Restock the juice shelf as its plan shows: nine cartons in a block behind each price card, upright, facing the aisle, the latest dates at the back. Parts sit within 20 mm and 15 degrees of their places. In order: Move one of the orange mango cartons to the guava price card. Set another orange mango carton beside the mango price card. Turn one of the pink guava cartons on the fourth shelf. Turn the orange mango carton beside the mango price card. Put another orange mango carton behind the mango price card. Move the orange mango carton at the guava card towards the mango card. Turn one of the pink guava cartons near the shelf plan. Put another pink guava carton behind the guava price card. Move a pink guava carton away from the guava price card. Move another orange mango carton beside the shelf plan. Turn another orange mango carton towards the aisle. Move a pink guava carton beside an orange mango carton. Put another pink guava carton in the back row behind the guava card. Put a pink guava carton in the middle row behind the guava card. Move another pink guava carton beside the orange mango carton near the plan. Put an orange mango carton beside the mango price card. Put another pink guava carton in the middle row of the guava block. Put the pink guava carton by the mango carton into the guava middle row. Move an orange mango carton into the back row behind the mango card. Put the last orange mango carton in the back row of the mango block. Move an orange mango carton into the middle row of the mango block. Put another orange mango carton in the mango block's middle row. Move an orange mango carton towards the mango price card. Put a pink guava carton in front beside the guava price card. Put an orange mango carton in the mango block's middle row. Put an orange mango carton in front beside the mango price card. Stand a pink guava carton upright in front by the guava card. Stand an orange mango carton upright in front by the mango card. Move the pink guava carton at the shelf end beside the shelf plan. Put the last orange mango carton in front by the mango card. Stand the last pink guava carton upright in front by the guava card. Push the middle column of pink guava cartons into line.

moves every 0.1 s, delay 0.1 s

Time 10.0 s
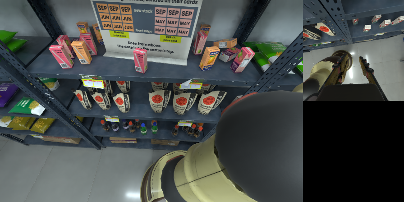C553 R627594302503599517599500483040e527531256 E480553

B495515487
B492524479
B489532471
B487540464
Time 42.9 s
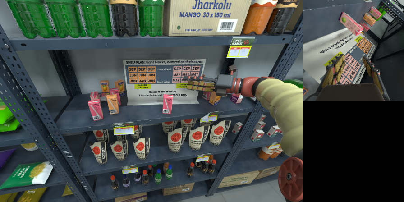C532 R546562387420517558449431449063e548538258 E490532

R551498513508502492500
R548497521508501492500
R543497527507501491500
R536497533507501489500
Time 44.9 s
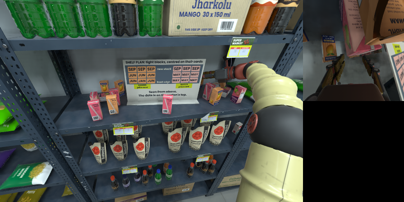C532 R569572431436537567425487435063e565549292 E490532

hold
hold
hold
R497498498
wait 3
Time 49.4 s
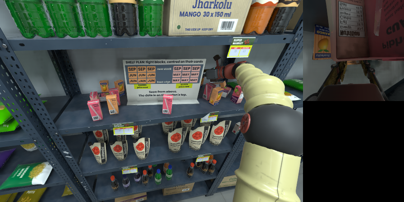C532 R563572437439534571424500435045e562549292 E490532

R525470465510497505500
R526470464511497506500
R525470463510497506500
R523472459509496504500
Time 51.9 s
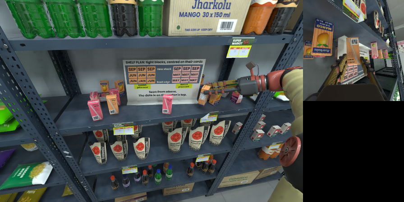C532 R569571383424542551445502416045e556540266 E490532

R497517497498501499500
R498512498499500500513
R499507498499500500500
R500502499
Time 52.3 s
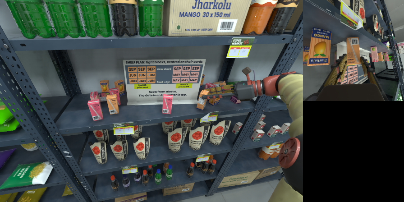C532 R568578383425544550445500417045e556540266 E490532

hold
hold
hold
hold
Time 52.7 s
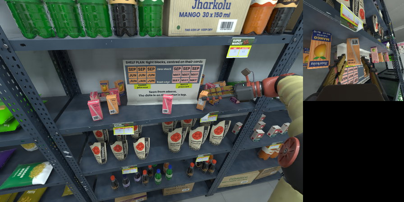C532 R568579383425545550444499417058e556540266 E490532

hold
R504495495
R508492492
R510490490
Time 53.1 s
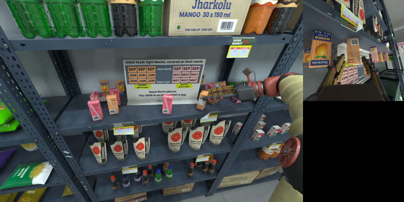C532 R570578382426545550444499417058e556540266 E490532

R508489489501500498505
R503486488502501496500
R495482487503502494500
R487480485504502492500
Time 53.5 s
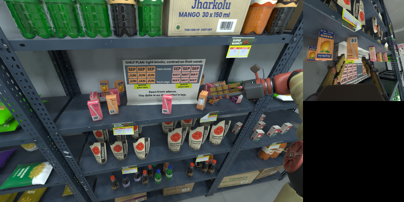C532 R572573378428546551443503418059e555539263 E490532

R480480485505502490500
R473482488506502488500
R467486490506502487500
R462488490506502487500
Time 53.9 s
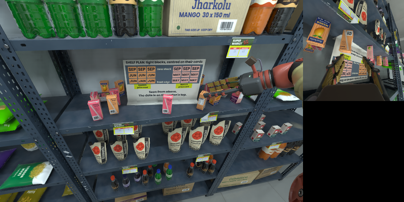C532 R563566373437553558443519420063e545537252 E490532

R460489489507502487500
R462488485508502486500
R464488481508503486500
R466488479508503487500
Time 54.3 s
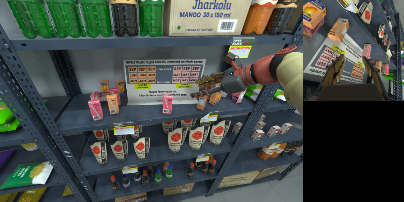C532 R547561368451558565446539425063e534538234 E490532

R468489479508503488500
R473490481507502490500
R480492484506501492500
R490495491
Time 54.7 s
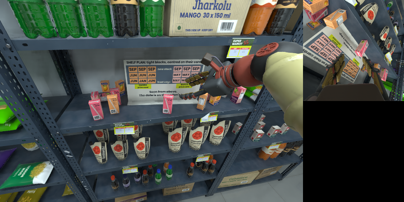C532 R533557360464557574451556433063e531542214 E490532

R498497497501500499500
hold
hold
R501499499
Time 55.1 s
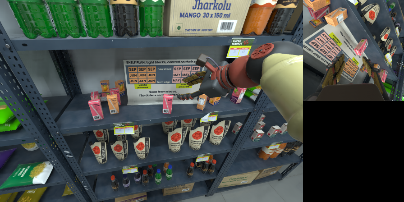C532 R531557359465556575452559434063e532544209 E490532

hold
R502499499
R503499499
R503499499
hold
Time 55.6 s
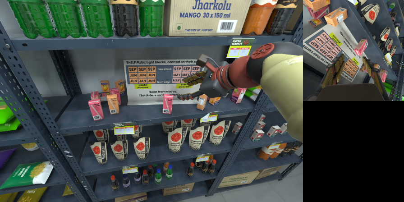C532 R532557359465556575452558434063e532544209 E490532

hold
hold
B506501500
B518502499
B529503499
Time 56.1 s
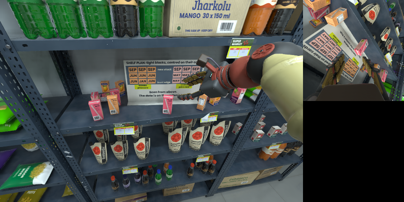C532 R532556359465556575452559435063e531544211 E490532

B533503499
B532503499
B524503499
B512502499
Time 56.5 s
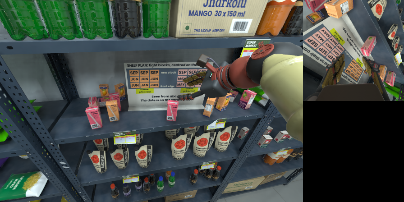C532 R532557359465556575452558434063e532544207 E490532

hold
hold
hold
hold
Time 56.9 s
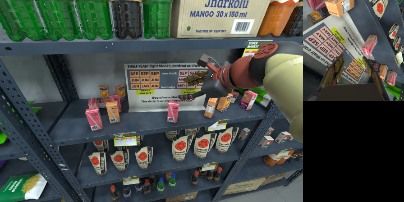C532 R532556358465556575452559435063e531544209 E490532

hold
hold
hold
hold
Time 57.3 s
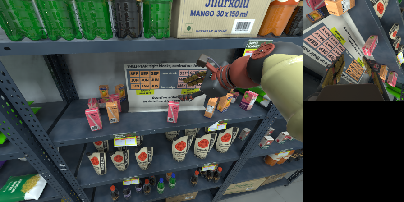C532 R532557359465556575452558434063e532544209 E490532

hold
R494500500500499496500
R486500501499499492500
R478501502499498488500
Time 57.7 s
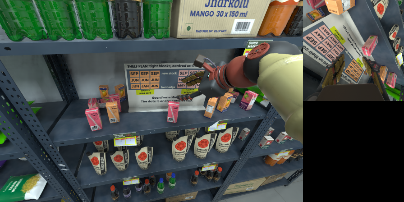C532 R529557359467558575455560434063e533544209 E490532

R473501503500498484500
R470501504500497483500
R469502504500497483500
R468504505500497482500
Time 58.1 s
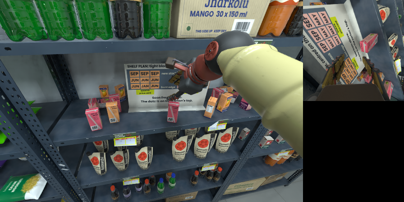C532 R517558361479565573473568432063e545542211 E490532

R467503505501497482500
R468503504501498482500
R468502504501498482500
R467502504501498482500
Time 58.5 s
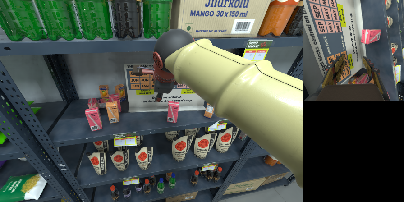C532 R502560363496568573495573432063e554540222 E490532

R467503504501498482500
R467503504501499482500
R467503504501499482500
R467503504502499482500
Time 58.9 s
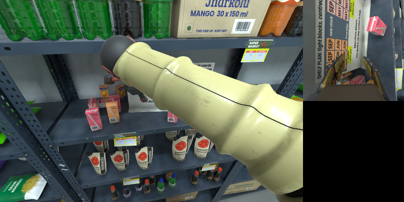C532 R487562365514565574517573433063e550537238 E490532

R468503505502499483500
R468502506501499482500
R469502507501500482500
R471503510501500482500
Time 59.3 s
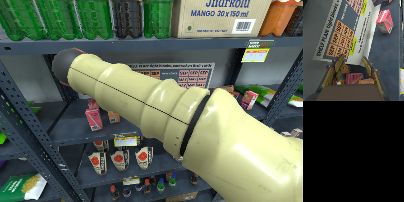C532 R472563368530558576537566435063e536537251 E490532

R473503515501500482500
R475501522500500482500
R477500528499501482500
R479500535497502484500
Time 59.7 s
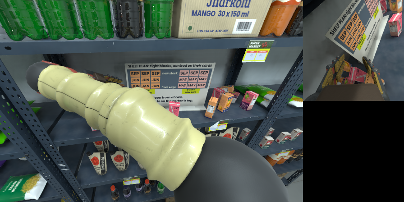C532 R459564375545547576553554435063e518540263 E490532

R482500540494503485500
R490500540492503487500
R499501537491503489500
R510500533491502491500
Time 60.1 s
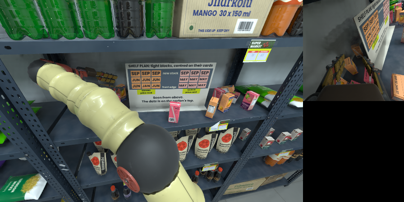C532 R452565391558544568559535427063e497551280 E490532

R518501529490502491500
R525502523490503492500
R525505517490504493500
R522506510491503495500
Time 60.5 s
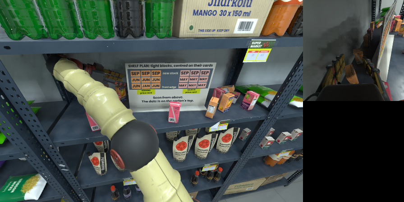C532 R459567403567546558559516421063e489560293 E490532

R517506504492502497500
R511502499496501498500
R505499498499501499500
R502499498
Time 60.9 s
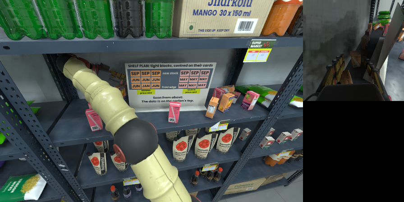C532 R464569405570548552557505418063e489563298 E490532

hold
hold
hold
R502498499
hold
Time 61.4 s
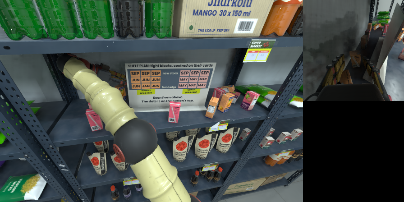C532 R464569405571548551556505418063e488564298 E490532

R503499499
R511504501497501500500
R519509503494502500500
R520510505494501502500
R516509506496500504500
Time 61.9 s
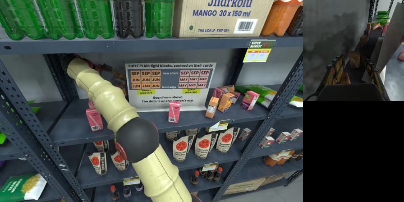C532 R468572406572550548555501417063e490563300 E490532

R511507504497500504500
R509506503498500503500
R508506504498500503500
R509504503
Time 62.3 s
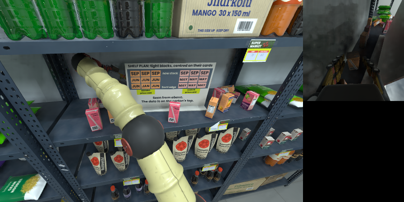C532 R473576409569556545555500417063e493562301 E490532

R507502502499500502500
hold
hold
R501498498501500500460
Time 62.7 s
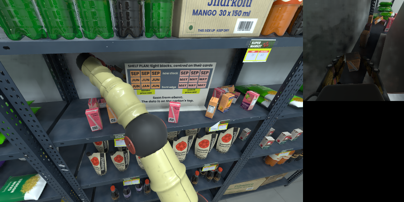C532 R475578410568559544555500416063e495562301 E490532

R501498498501500500460
R502498498500500500460
R502499499
R502499499500500500460
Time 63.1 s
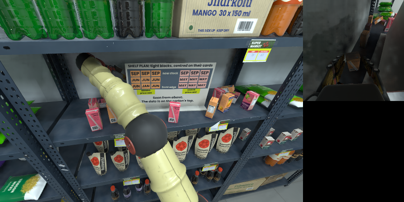C532 R475578410568558545555500417061e495562301 E490532

R502498499500500500460
R502498498500500500460
R502498499500500500490
R502498499500500500490
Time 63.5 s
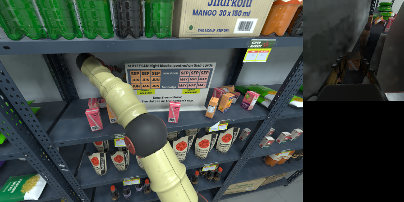C532 R475578410568558544555500417046e495562301 E490532

R502498498500500500490
R501497498501500500500
R501492499502500498500
R501485499503500496500
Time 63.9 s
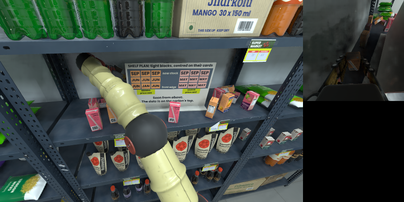C532 R475578410568558545555500417045e495562301 E490532

R498482499504498495500
R496483499504497495500
R497489499503498496500
R500495499
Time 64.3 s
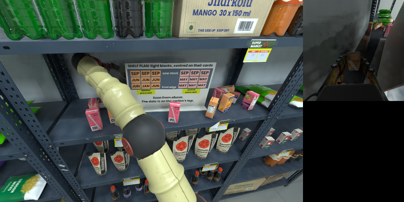C532 R474571410570551549557500418045e493562300 E490532

hold
hold
hold
hold
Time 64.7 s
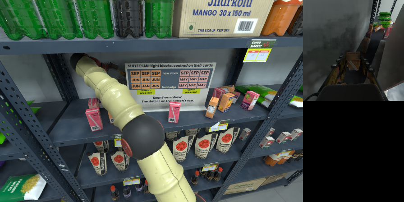C532 R473571410571550550557500418045e493562300 E490532

R495492498502496498500
R489485498505492496500
R484478494508488495500
R483475492509485495500
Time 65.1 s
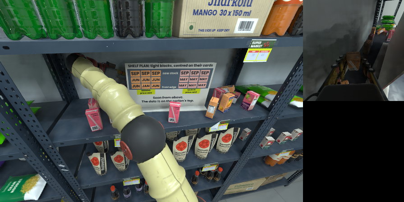C532 R470567410569544557564501423045e493560297 E490532

R483472489509484495500
R484473488508484495500
R483475485507483495500
R483478481506483495500
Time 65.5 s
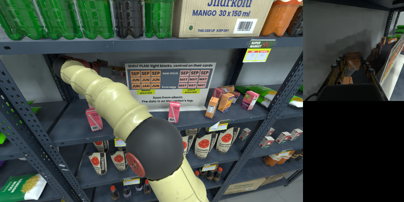C532 R461556406556530578580504441045e500551285 E490532

R484483475505482496500
R485490471502481497500
R490495467499481498500
R495497465496481499500
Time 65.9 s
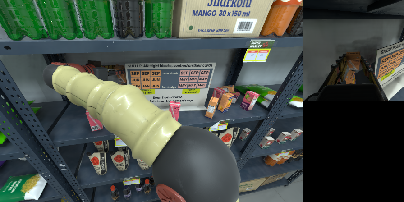C532 R453551395533522592594502465045e512543270 E490532

R501497463494482500500
R506496462493482500500
R509496462493482500500
R514496464492482500500
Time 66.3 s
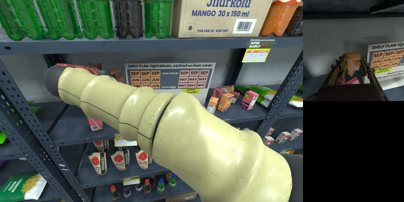C532 R453550380507529595600499493045e531537254 E490532

R520497468491482500500
R527498473491483499500
R532503477492484498500
R533507479492484498500
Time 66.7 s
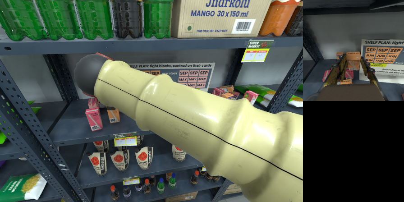C532 R462550367483540590598498520045e551537239 E490532

R531513481493485498500
R528516483493487498500
R525520485494489497500
R522520486495489498500
